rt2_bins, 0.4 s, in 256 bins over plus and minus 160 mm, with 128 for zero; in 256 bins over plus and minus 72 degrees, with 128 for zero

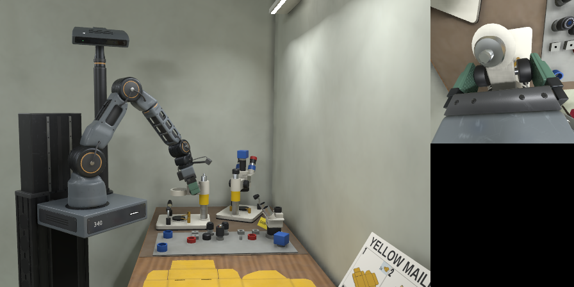R 247 416 961, 26 23 -94, 66 -75 0, 94. Base. Camera 1277 -910 1306, -57 82 -9, 82 57 1

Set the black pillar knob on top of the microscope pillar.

0 121 122 151 128 128 128 0 128 128 128
